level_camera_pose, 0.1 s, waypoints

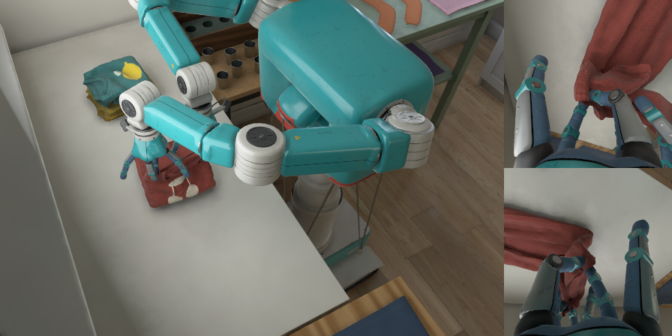R -116 884 728, 1 98 -18, 3 -18 -98, 1, tips 0 -15 121, 81 0 120, 0 -1 122, -76 0 122. L -229 891 670, 0 98 -18, -4 18 98, 0, tips 0 10 122, 76 0 122, 0 -3 125, -76 0 122. Base. Camera 1799, 1 79 61, 100 -1 0
R471721432501598482503482402001t500500500i500500500m500500500r500500500 L443723417500598482496518598000t500500500i500500500m500500500r500500500 B500500500

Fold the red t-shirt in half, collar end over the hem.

R471721431501598482502482402000t500519488i504500497m500471472 L444723416501598482495518598000t500478485m500536468 B500501493
